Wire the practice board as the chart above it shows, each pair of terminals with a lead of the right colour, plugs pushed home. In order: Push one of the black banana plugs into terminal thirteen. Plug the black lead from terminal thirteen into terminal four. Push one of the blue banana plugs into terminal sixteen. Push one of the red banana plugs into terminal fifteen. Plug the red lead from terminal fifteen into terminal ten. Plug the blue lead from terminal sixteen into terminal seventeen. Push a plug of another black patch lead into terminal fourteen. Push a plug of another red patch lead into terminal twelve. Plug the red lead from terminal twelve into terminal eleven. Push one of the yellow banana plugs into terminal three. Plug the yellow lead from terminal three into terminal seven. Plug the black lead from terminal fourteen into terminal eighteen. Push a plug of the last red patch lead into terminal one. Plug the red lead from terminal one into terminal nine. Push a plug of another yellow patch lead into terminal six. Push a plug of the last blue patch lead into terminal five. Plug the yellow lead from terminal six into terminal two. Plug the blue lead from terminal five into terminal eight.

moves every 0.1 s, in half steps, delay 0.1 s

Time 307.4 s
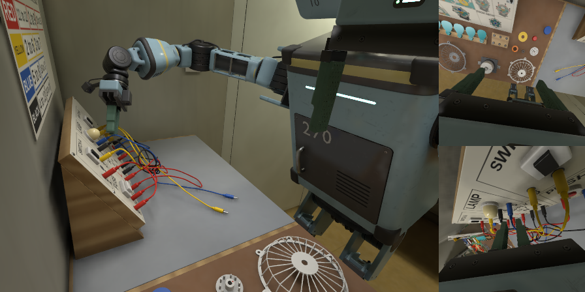C524 R431561398511580441486560579021e483511482 L538521298500600500451500587110e603484262

R586508498509436520500
R585516492506436523500
R581522487502434524500e500498500
R578526484500434523500e499498498
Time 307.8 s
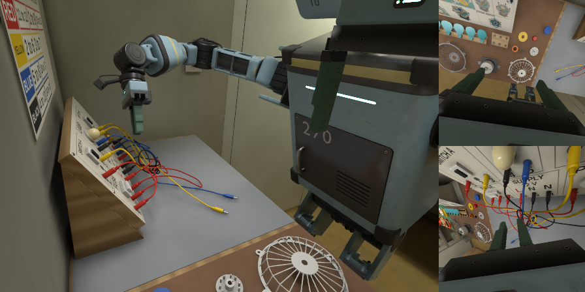C524 R450562399521586454443549566022e485510486 L538521298500600500451500587110e603484262

R578528482497436521500e497504495
R575532480493436522500e497506497
R573536479491436521500e494510493
R571534477487436520500e493510489
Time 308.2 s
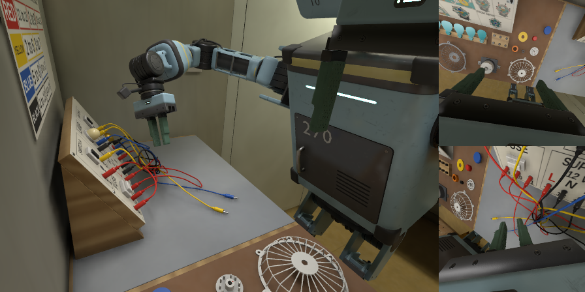C524 R467569395526589464411537528022e485511485 L538521298500600500451500587110e603484262

R572536475484436517500
R570538474481438515500
R570544474480436511500
R570544474478436510500
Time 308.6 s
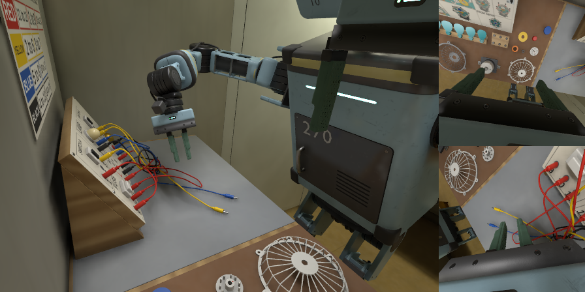C524 R483577389530589467405524478022e483514482 L538521298500600500451500587110e603484262

R566544476477436506500e487524472
R564548477476436502500e484526463
R562552478475438500500
R557556481476438496500
